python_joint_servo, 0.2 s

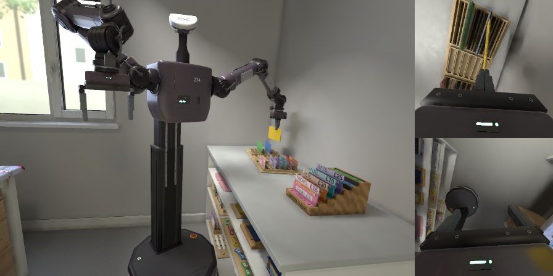R joints 17 135 -8 130 -68 40 127, 318 -382 1135, 0 0 -100, 0 -100 0, 110. L joints -13 122 -95 67 29 52 -91, 69 792 1004, 0 0 -100, 36 93 0, 0. Torso joints 761. Base. Camera 967 -499 1198, -79 58 -19, 58 81 4
right.servo_j([0.300, 2.361, -0.148, 2.265, -1.188, 0.702, 2.220])
right.gripper.move(0.110)
left.servo_j([-0.229, 2.125, -1.652, 1.169, 0.498, 0.903, -1.582])
left.gripper.move(0.000)
torso.move(0.761)
base.move(0.000, 0.000, 0.000)

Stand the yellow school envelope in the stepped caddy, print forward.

right.servo_j([0.299, 2.361, -0.148, 2.264, -1.187, 0.702, 2.220])
left.servo_j([-0.256, 2.189, -1.576, 1.263, 0.420, 0.881, -1.456])
